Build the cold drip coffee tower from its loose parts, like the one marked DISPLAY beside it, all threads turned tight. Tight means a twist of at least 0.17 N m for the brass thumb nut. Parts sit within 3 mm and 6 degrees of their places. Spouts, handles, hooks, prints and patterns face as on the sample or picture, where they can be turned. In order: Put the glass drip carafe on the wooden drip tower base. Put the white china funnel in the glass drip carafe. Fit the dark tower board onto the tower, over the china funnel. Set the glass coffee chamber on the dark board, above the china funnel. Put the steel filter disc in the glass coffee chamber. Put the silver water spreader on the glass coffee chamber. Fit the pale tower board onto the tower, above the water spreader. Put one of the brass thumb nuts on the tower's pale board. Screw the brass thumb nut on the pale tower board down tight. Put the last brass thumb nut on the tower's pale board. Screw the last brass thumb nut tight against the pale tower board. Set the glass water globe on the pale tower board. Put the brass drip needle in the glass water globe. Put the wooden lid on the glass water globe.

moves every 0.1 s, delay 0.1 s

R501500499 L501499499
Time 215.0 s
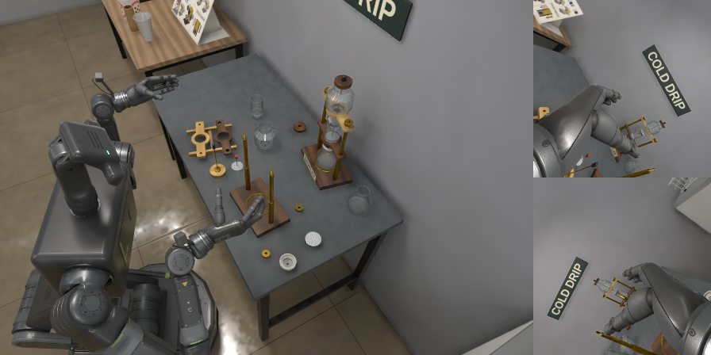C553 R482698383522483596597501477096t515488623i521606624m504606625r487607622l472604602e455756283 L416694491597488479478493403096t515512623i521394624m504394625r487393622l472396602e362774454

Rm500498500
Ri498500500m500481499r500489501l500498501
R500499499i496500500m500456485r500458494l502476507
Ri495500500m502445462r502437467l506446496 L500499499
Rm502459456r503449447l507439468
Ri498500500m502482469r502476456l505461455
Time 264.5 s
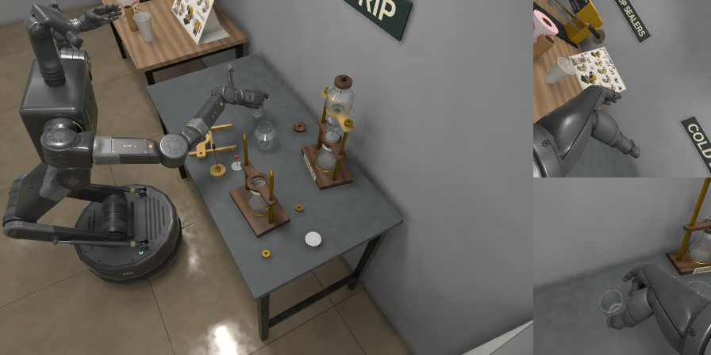C553 R489751547505571570600500492054t515499625i515594625m506544575r490540566l478539560e422725447 L338694613599488492491493401096t515512623i521394624m504394625r487393622l472396602e289774569

R500502502
R500506505
R501512509
R501515510
R500516511
R500514510t500501500i500497500
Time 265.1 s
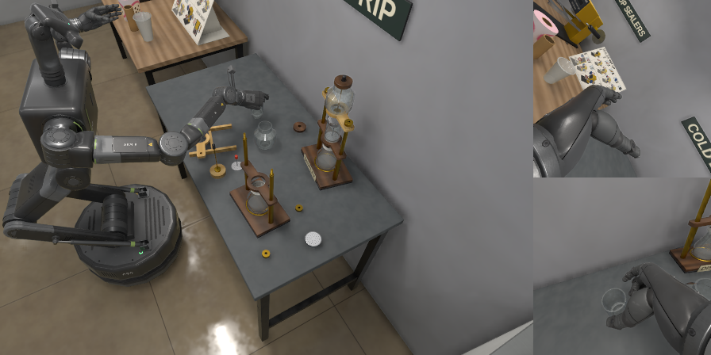C553 R489756550505571570600500492054t515499625i515594625m506544575r490540566l478539560e421727451 L338694613599488492491493401096t515512623i521394624m504394625r487393622l472396602e289774569

R500511508t500504500i500494500e496500512
R500508505e498497508
Rt500503500i499494500
R500500500t500503500i500494500
Rt500503500i500495500
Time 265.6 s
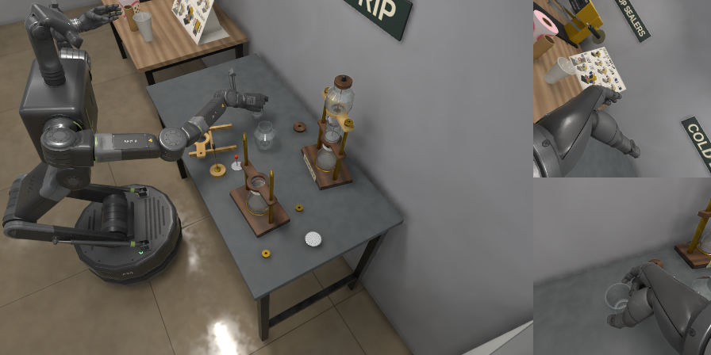C553 R490761554505571570600500492047t515503625i515587625m506544575r490540566l478539560e419727456 L338694613599488492491493401096t515512623i521394624m504394625r487393622l472396602e289774569

Rt500503500i500495500
Rt500503500i500495500
Rt500503500i500495500
Rt500503500i500501500
Rt500503500i500502500
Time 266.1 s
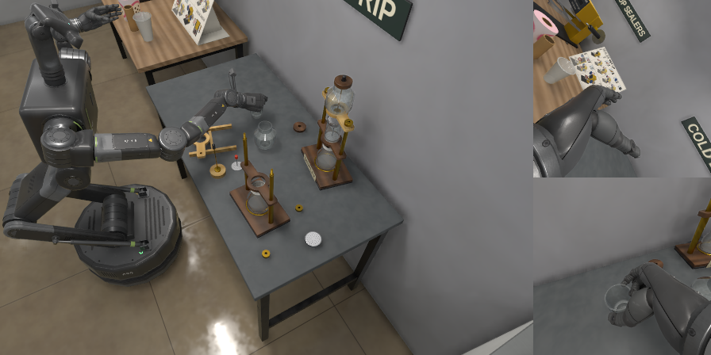C553 R490761554505571570600500492038t515508625i515579625m506544575r490540566l478539560e419727456 L338694613599488492491493401096t515512623i521394624m504394625r487393622l472396602e289774569

Rt500503500
Ri500494500m500500499r500500499l501500499
Rt501509500i501487499m500500497r500500497l501500498
Rt501515498i502482497l501500497
Rt501517498i502484497m500500497r500500497
R500495499t501519498i502482497m500500497r500500497l501500497
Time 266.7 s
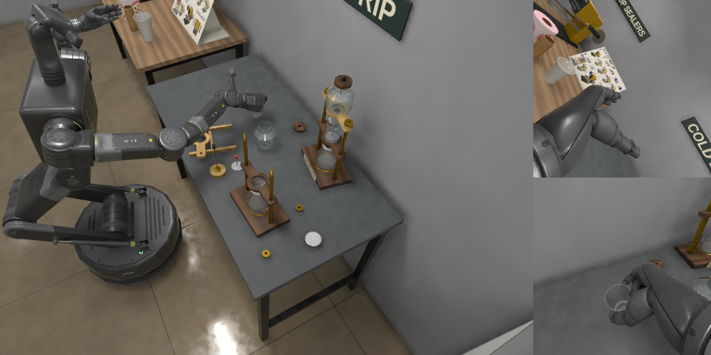C553 R490761554505571570600500492035t515510625i515577625m506544572r490540564l479539558e419727456 L338694613599488492491493401096t515512623i521394624m504394625r487393622l472396602e289774569

R500488499m500500497r500500497e503491498
R499480496501501499500m500500497r500500497l500500498e505488493
R497474490500502500500t502519498m500500497r500500497l500500498e507489486
R493470478500504500500e509493474
R489470466500507500500m500500497r500501497l500501498e510496462
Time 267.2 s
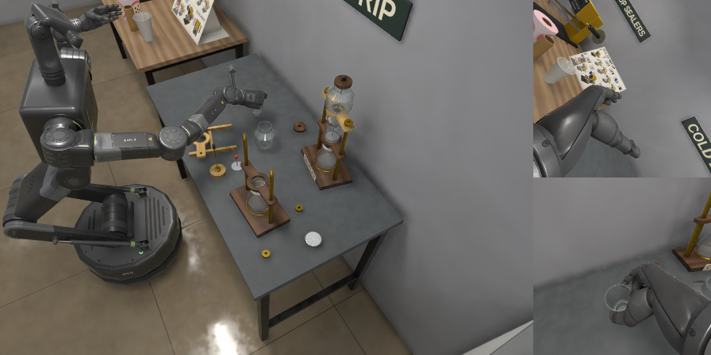C553 R490755553507571570600500491035t514510624i515577625m506544568r490540560l479539554e421724453 L338694613599488492491493401096t515512623i521394624m504394625r487393622l472396602e289774569

R485470456500510500500e508496454
R481470452500511500500t503519498m500500497l500501498e506495453
R479469451500510500500e504494455
R479470451500510500500m500501498r500501499l500501499e502493458
R479471451500510500500e500492460
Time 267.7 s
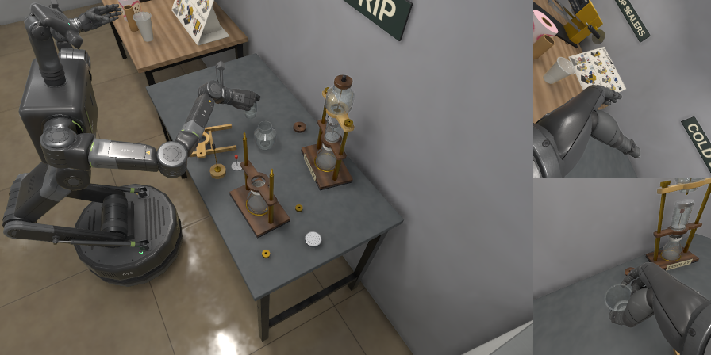C553 R482741533518571568597499476035t515510624i515577625m506544564r490541557l478540552e424721432 L338694613599488492491493401096t515512623i521394624m504394625r487393622l472396602e289774569

R479471451500510500500e498491462
R479473450500509501500r499502499e496490463
R480474450500509501500e495489464
R481475449500509501500e493489464
R482476448500509500500e491490464
